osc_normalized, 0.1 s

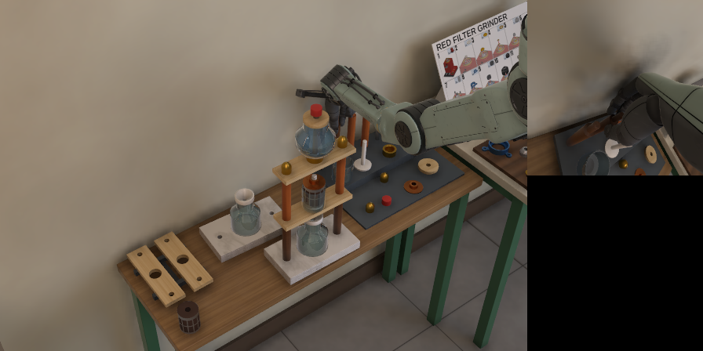R 746 -288 171, 0 0 -100, 50 -87 0, 19, tips 20 36 148, 31 74 150, 8 74 150, -13 48 80. Base. Camera -292 994 1509, 53 -51 -68, -71 -71 -2

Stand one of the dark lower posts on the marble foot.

[0.000, 0.000, 0.000, 0.000, 0.000, 0.000, 0.81, 0.000, 0.014, -0.005, 0.000, -0.009, 0.000, 0.000, -0.010, 0.000, 0.000, 0.000, 0.000, 0.000, 0.000, 0.000]
